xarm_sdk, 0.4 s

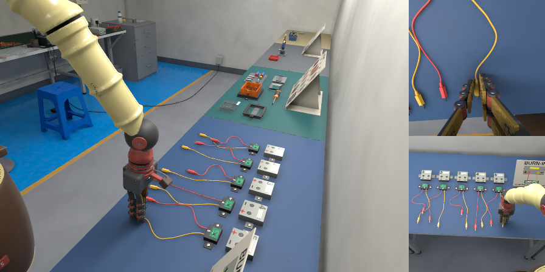R 457 272 21, -11 0 -99, -1 -100 0, 12. Base. Camera 843 -212 639, -32 80 -50, 92 39 5
arm.set_servo_cartesian([457.4, 271.8, 21.4, 179.9, 6.1, -0.9])
arm.set_gripper_position(75)
base.move(0.0, 0.0, 0.0)

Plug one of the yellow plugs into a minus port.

arm.set_servo_cartesian([459.4, 273.1, 23.9, 180.0, 5.1, -0.8])
arm.set_gripper_position(0)
base.move(0.0, -0.1, 0.0)
